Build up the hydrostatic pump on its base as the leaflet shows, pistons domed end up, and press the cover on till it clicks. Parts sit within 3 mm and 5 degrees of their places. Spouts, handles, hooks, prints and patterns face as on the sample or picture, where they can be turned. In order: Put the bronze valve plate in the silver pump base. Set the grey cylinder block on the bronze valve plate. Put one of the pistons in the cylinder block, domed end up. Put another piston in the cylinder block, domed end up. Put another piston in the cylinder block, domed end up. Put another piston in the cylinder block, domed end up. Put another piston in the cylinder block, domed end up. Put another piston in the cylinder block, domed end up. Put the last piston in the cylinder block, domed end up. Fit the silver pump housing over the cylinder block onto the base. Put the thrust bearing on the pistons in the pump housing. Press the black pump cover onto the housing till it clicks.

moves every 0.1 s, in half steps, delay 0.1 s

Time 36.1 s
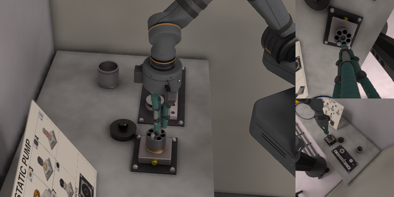C538 R511721510500600500557500582010e556611523

R500508500496500500500
R502516501494500500500
R501518503496500500500
R500516500
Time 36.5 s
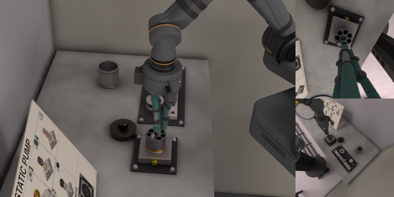C538 R511723510500600498557502582010e556612525

R501518498
R500520500
R500524500
R500524500
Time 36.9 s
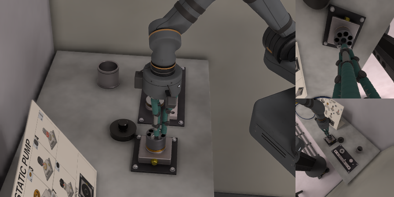C538 R511728510500600498557502582010e554614524

R500518500
R500512500
hold
hold
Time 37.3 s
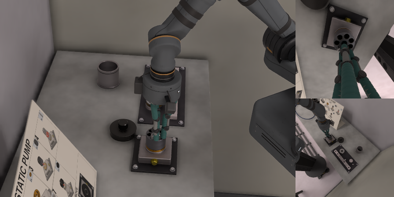C538 R512731510500600497557502582010e552616524

hold
R500500500500500500516
hold
hold
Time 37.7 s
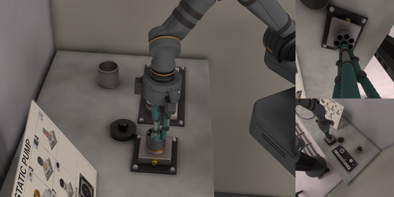C538 R512731510500600497557502582012e552616524

hold
hold
hold
R500494500
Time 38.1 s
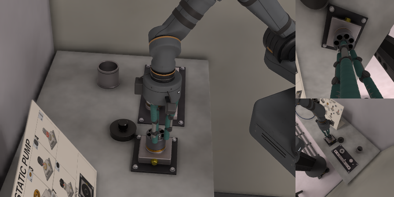C538 R512731510500600497557502582026e552616524

R500482500
R502466510
R505452528500498500500
R511458557500494500500
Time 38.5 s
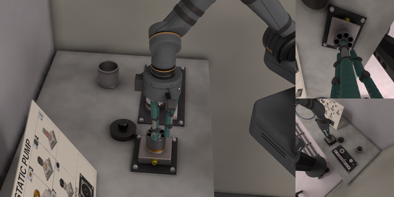C538 R512726511500600497557502582027e556612526

R516484585500488500500
R521508600501486498500
R521518604503484499500
R520520602502484501500
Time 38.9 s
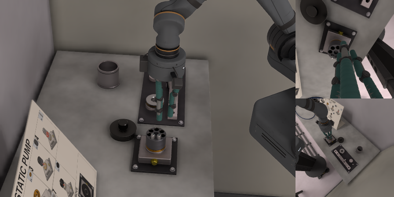C538 R515723527500600497551502586027e560611534

R522520602502484501500
R522520602503486499500
R520520602503486499500
R518522601502484501500
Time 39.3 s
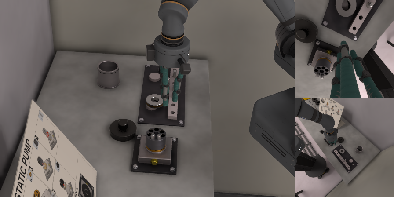C538 R520727549500600498540502592027e563612546

R520522602502484501500
R521522595502484501500
R515526582502484501500
R510530558502484501500
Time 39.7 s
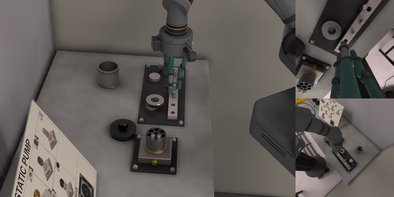C538 R525732570500600499529501596027e564616558

R505528530503486499500
R502520512503488499500
R501508503502494501500
hold
